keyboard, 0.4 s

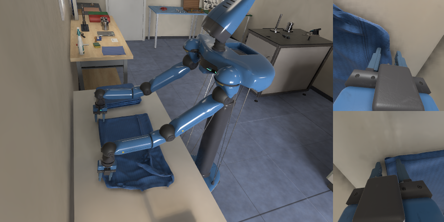R -393 1043 1217, -10 99 -3, 94 10 32, 42. L -242 1040 721, -17 98 -6, -95 -17 -26, 42. Base. Camera 1061, 6 60 80, 99 -10 0

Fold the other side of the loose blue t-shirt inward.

R> d9 f2 w3 x42 L> d8 f3 w3 x42
